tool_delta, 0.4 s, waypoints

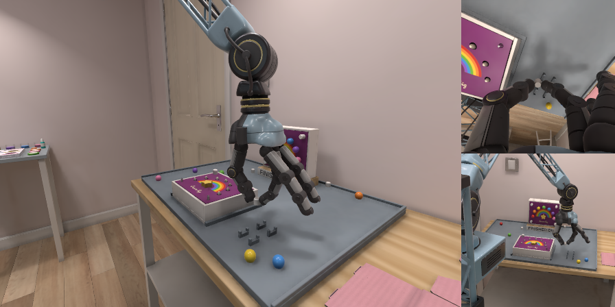R 57 192 450, 4 100 -2, 83 -4 -55, 11, tips 0 -19 176, 30 113 166, 0 16 178, -30 114 165. Camera 280, 0 22 98, 100 1 0

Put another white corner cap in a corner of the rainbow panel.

R472422473501501453489t500503499i500497502m500496499r500497502
